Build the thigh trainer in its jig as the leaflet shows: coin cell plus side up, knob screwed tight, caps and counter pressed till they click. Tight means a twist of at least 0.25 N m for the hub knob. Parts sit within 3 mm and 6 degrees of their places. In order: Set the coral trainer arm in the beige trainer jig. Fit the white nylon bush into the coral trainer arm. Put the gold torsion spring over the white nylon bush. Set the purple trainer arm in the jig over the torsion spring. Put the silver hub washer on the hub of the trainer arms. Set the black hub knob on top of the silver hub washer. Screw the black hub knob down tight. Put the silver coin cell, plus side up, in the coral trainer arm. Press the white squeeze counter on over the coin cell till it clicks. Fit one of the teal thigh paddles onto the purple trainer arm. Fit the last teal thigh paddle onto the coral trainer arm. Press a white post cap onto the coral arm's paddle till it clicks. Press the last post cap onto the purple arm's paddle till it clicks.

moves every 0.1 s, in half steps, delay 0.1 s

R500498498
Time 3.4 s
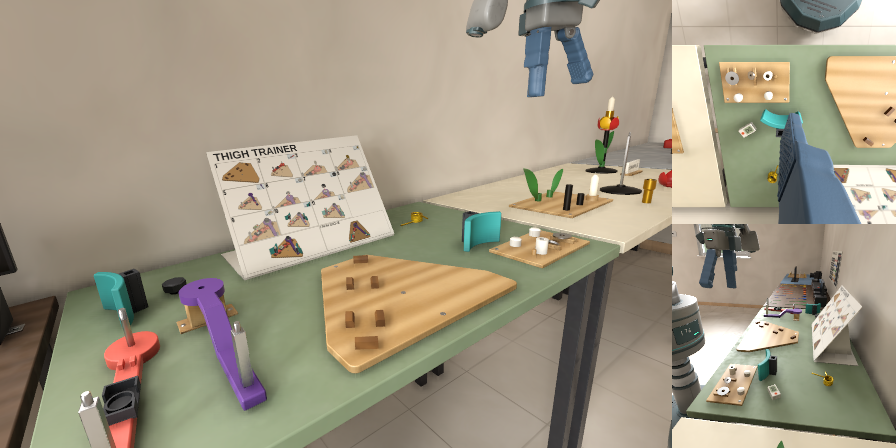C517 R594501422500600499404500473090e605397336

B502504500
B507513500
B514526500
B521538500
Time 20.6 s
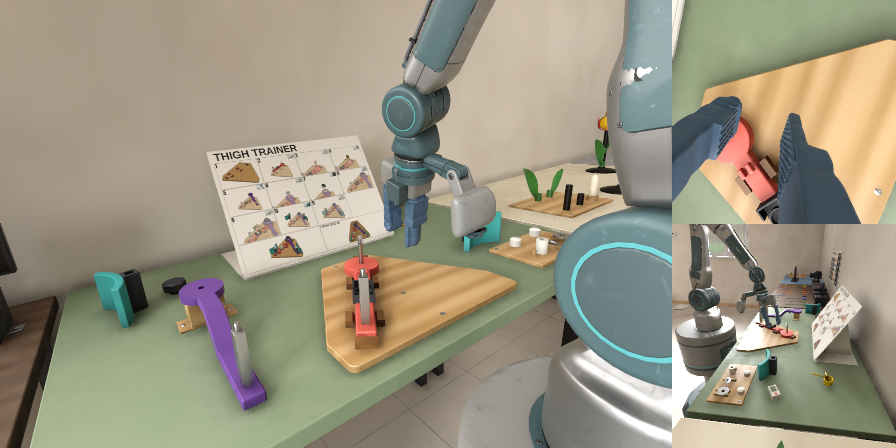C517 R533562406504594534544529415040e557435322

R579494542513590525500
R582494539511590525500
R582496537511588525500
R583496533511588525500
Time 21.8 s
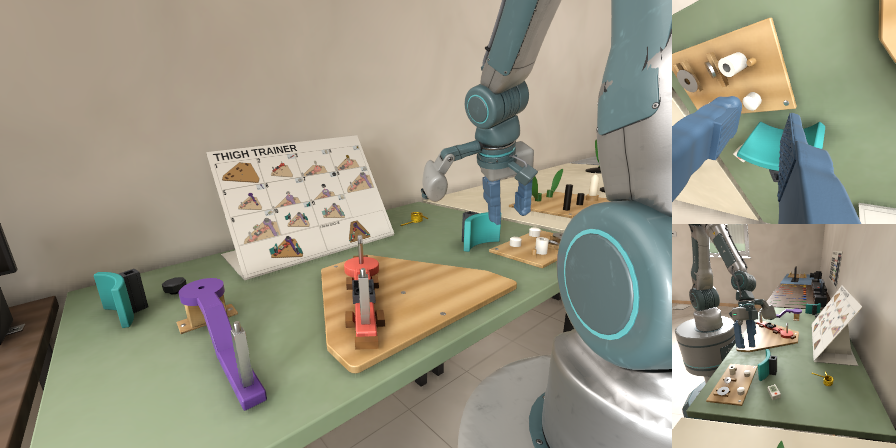C517 R584561427522593530403520510040e564438337

R573504502509590518500
R569508499507586518500
R562512498507578516500
R541520498504556509500
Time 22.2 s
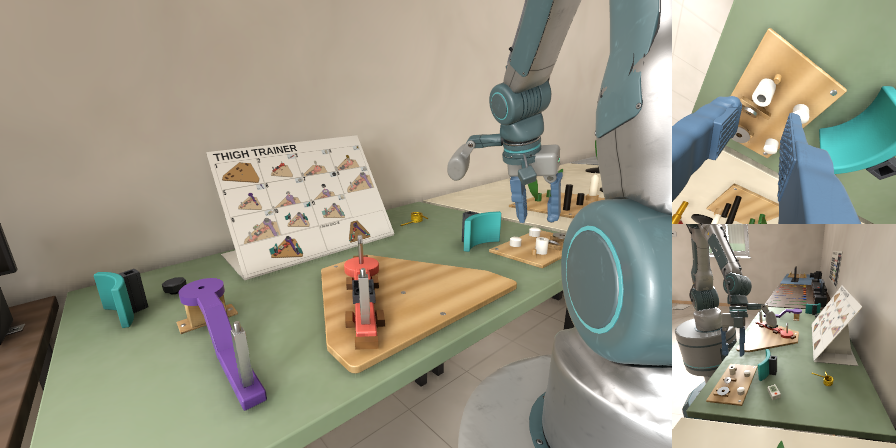C517 R599563428524595520427505568040e569441344

R521528498501530504500
R507520497502512500500
hold
hold
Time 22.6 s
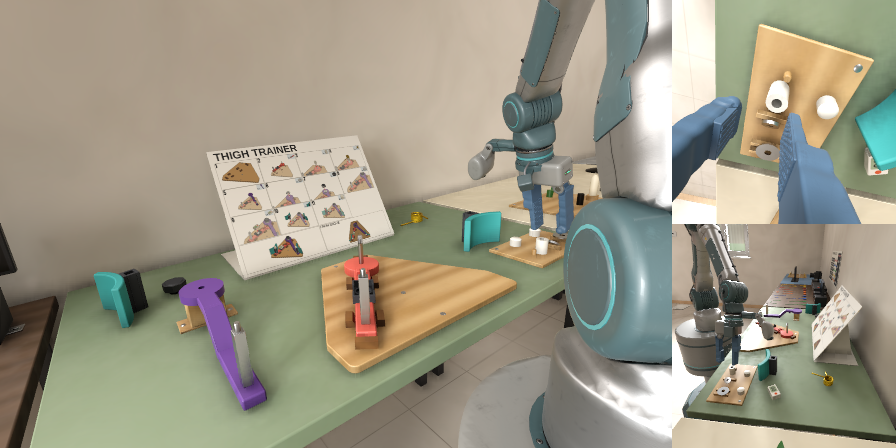C517 R605568428524596515449500586040e572443349

hold
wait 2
R498498498
R496498497
hold
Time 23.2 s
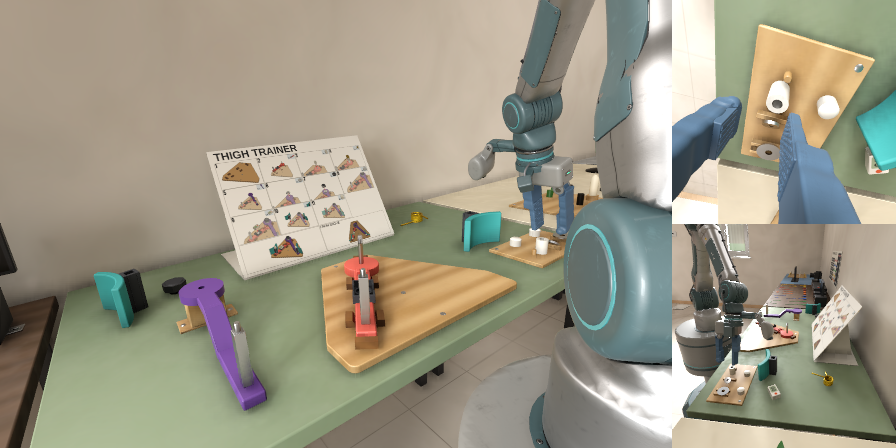C517 R605568428525596515448500586040e572443349

hold
hold
R496520499500500500492
R494542501
R494548501
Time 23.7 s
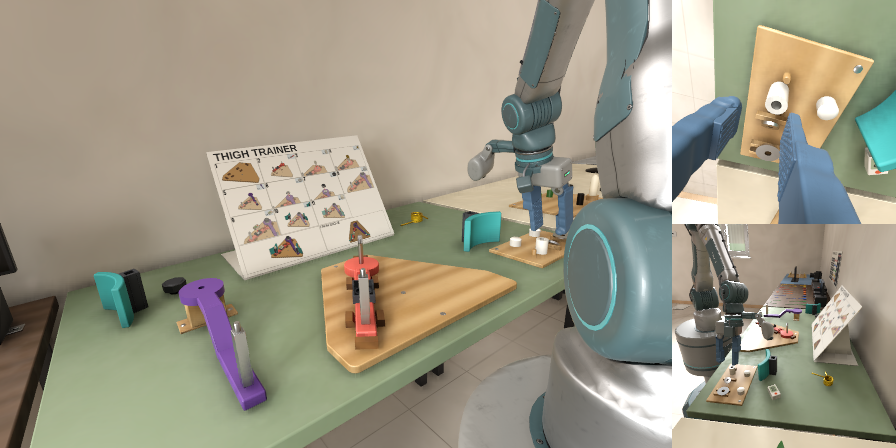C517 R605569428525596515448500586039e572443350

R496536499
R499520496
R501506494
hold
